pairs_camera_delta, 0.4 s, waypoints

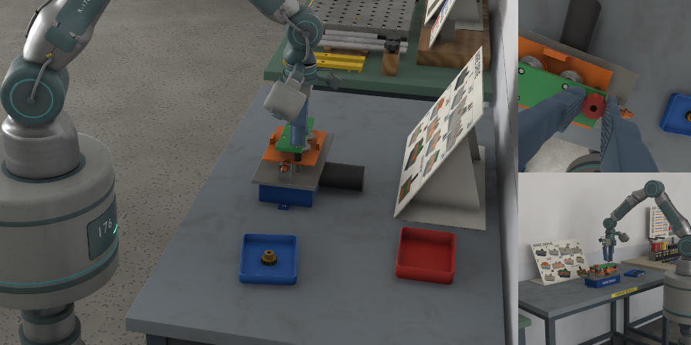R 83 -72 1844, -2 89 46, -15 45 -88, 26. Base. Camera 941, 2 -89 -46

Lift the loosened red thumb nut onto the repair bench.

position x=-18 y=-4 z=-12 rotation rx=-0.3 ry=+10.4 rz=+5.6 grip=-26 | base forward=+0 left=+0 turn_left=+0.0
